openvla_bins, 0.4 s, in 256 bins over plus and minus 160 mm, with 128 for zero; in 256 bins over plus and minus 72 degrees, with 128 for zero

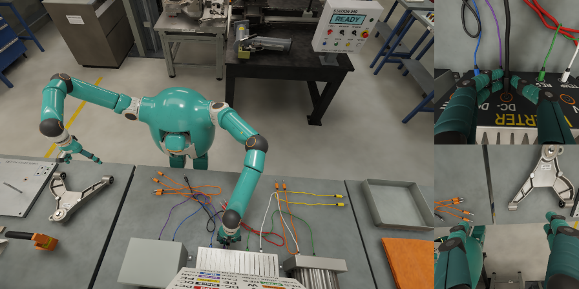R -621 75 977, 0 59 81, -100 -7 5, 126, tips 0 -75 146, 12 74 147, -12 74 147. L 51 437 957, -1 67 74, 99 9 -6, 10, tips 0 14 145, 12 -13 146, -12 -13 146. Base. Camera 1972, 0 -60 -80

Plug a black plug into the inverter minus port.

128 128 128 128 128 128 255 128 128 128 128 128 128 128 128 128 128 129 128 128 128 128 0 128 125 126 128 132 125 128 131 126 128 128 128
